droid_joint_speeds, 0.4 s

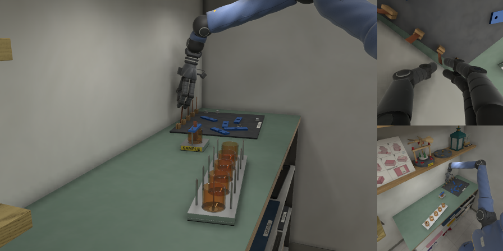R joints 21 120 -57 79 -46 36 -4, 357 -1088 105, 24 -4 -97, 17 99 0, 13, tips 0 -18 176, 15 17 178, -15 17 178. Torso joints 530. Base. Camera 1080 323 415, -46 -85 -25, -88 47 0

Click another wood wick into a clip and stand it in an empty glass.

[0.01, -0.02, -0.02, 0.00, 0.02, -0.02, 0.00, 0.91, 0.000, 0.000, 0.000, 0.000, 0.000, 0.000, 0.000, 0.000, 0.000, 0.000, 0.000, 0.000, 0.000]
